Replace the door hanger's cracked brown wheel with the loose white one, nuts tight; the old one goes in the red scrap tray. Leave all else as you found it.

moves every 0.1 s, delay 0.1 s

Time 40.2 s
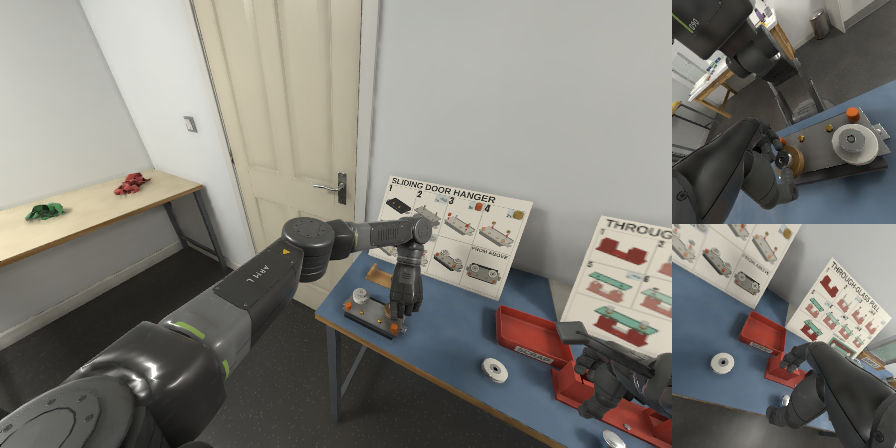C533 R601606292500600500568500574059t515510624i523584625m506584625r490540567l478539560e631551209 L537630348501600499528501596016t517475607i517431607m506456574r490460566l479461559e484565334

Lt501496499i501503500
L499499500501499500500t501495500i501505501
L498499500501498500500t500498500i500505500
L498499499500496500500t500501500i500505500
L498499499500490500500t500499499i500502499
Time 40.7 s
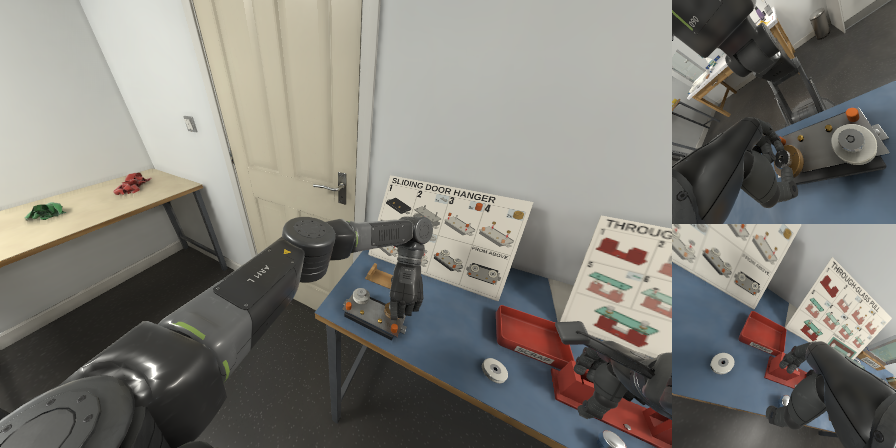C533 R601606292500600500568500574059t515510624i523584625m506584625r490540567l478539560e631551209 L537630348500600500526500596012t517473607i518435608m506456574r490460566l479461559e484565333

L499500500500473499500t501495498i501504498m500500497r500499498l500499498
L499500501501456499500t501491497i501506496r500500497l501500497e458500514
L498499500500447499500m500500497l501499497
L498499500500446499500t501492497i501508497m500500497r500500497l501499498
L498499500500445499500m500500497r500500497l501499498e444495507
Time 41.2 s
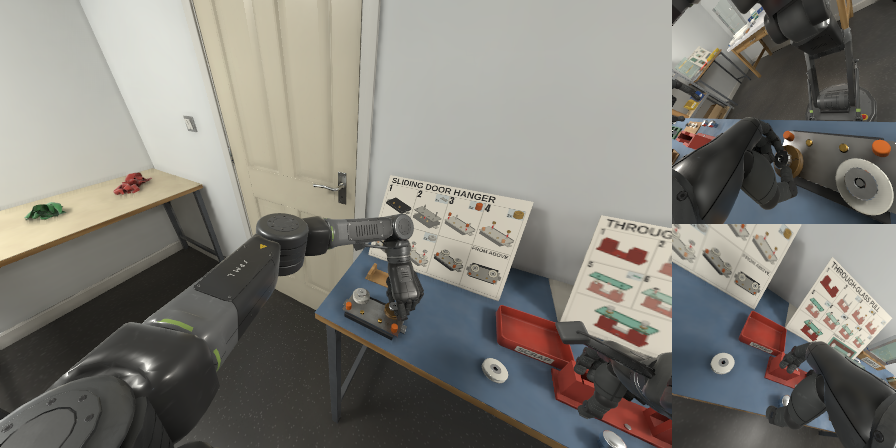C533 R601606292500600500568500574059t515510624i523584625m506584625r490540567l478539560e631551209 L538630348499600501473499596011t517472606i518436607m506456571r490460563l479461557e469565338

L498499499500446499500m500500497l500500498
L498499499500449499500m500500497r500500497l500500498
L499499499500452498500e465481499
L499499499500460498500m500500497r500499497l500499498e481473500
L499499498500467499500
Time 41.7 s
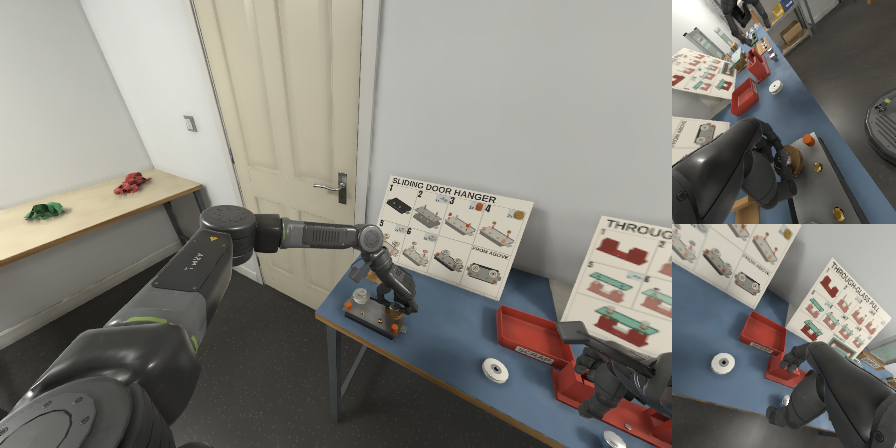C533 R602606292500600500568500574059t515510624i523584625m506584625r490540567l478539560e631551209 L537630349499600500407499536010t517471606i518436607m506456567r490460559l479460554e445560340

L500499498500472500500m500500497r500499498l500499498
L499499498501474500500
L499499498501475500500e501486499
L500499498500474500500m500499499r499499499e497505500
L500499498500473499500e493520500
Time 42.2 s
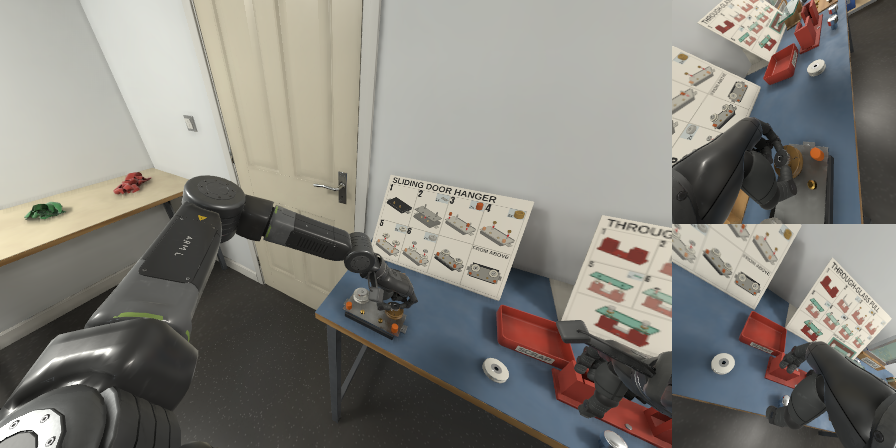C533 R602606292500600500568500574059t515510624i523584625m506584625r490540567l478539560e631551209 L537630349499600500401499485010t517471606i518435608m506456563r490459557l478459551e443547339

L500499499501473499500e495524500
L500499499501467500500
L500499499501459500500
L500498499501452500500
L500498499501448500500e535513502
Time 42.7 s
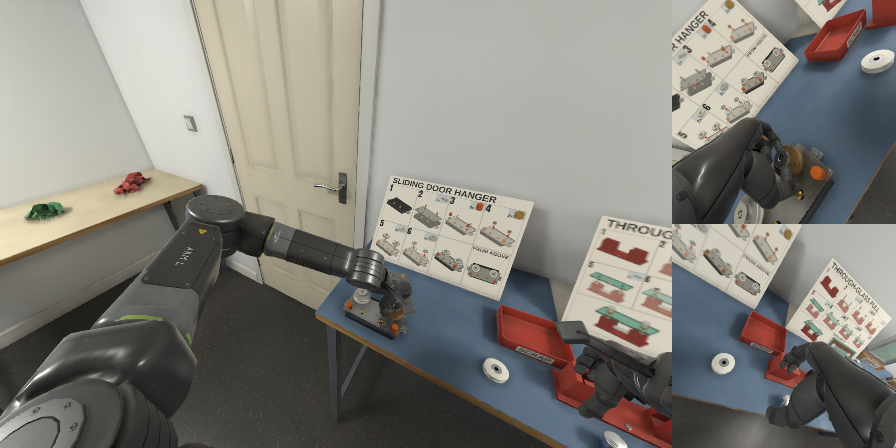C533 R602606292500600500568500574059t515510624i523584625m506584625r490540567l478539560e631551209 L537630349500600499424500435010t517471606i517435608m506455563r490458556l478458551e443557339

L501498499501446500500
L501498500501446500500e548511498
L500498499500446500500
L500498499500446501500
L500499499500446501500e546506491
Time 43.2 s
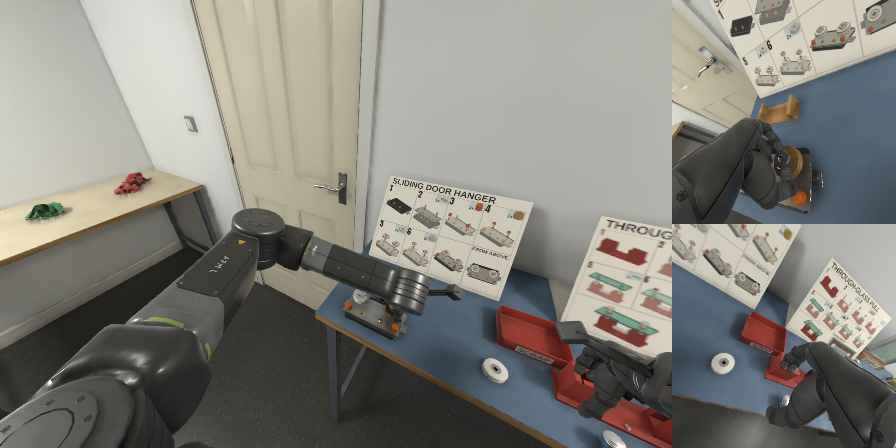C533 R602606293500600500568500574059t515510624i523584625m506584625r490540567l478539560e631552209 L537630349501600500517500402011t517471606i517435608m506455563r490458556l478458551e467566339

L500499498500446501500e548489490
L500498498500446501500e546477489
L500498499500446501500e541483487
L500498499500455501500
L499498499499475500500
